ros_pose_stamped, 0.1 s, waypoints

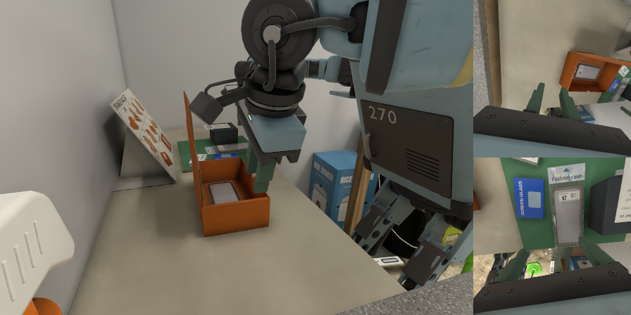R 387 -423 127, 1 0 -100, 10 -99 0, 100. L 576 169 211, -1 -34 -94, -5 -94 34, 31. Base. Camera 704 481 377, -27 -89 -38, -96 30 -1
right_pose: {position: {x: 0.3866, y: -0.4231, z: 0.1266}, orientation: {x: 0.999, y: 0.052, z: 0.004, w: 0.001}}
right_gripper: {position: 0.1004}
left_pose: {position: {x: 0.5759, y: 0.1694, z: 0.2109}, orientation: {x: 0.985, y: -0.024, z: -0.003, w: 0.170}}
left_gripper: {position: 0.0305}
base: {forward: 0.0000, left: 0.0000, turn_left: 0.000}

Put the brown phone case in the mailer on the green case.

right_pose: {position: {x: 0.3669, y: -0.4723, z: 0.1159}, orientation: {x: 1.000, y: -0.014, z: 0.000, w: 0.002}}
left_pose: {position: {x: 0.5762, y: 0.1691, z: 0.2107}, orientation: {x: 0.985, y: -0.023, z: -0.001, w: 0.170}}
base: {forward: 0.0001, left: 0.0001, turn_left: 0.000}
